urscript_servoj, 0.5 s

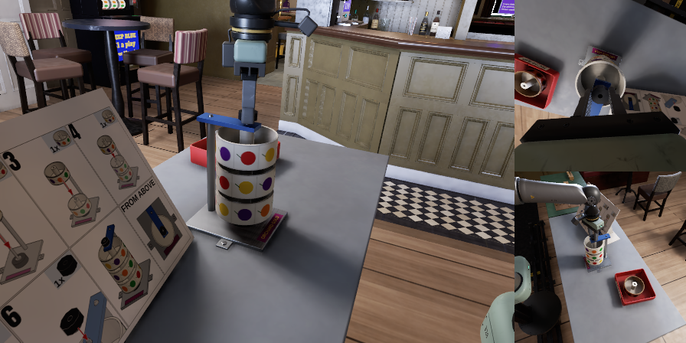R joints -15 26 -28 76 12 81 145, 590 -36 228, 0 0 -100, -39 92 0, 30. Torso joints 452. Camera 350 503 410, 33 -83 -45, -92 -40 5
servoj([-0.2582, 0.4545, -0.4840, 1.3190, 0.2084, 1.4170, 2.5225])
rq_move(184)
set_torso([0.452])

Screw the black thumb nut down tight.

servoj([-0.2607, 0.4546, -0.4851, 1.3217, 0.2092, 1.4145, 2.5320])
rq_move(150)
